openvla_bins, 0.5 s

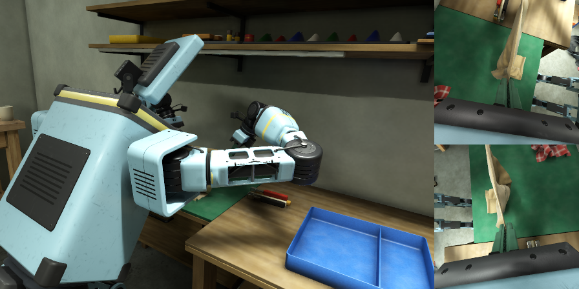R 53 42 1086, -48 74 47, 49 -22 84, 2. L -159 2 1192, 39 92 -1, -49 20 -85, 2. Base. Camera 513, 5 -96 -27

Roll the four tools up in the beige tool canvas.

106 84 67 154 120 173 10 104 83 71 102 141 85 5 128 128 128
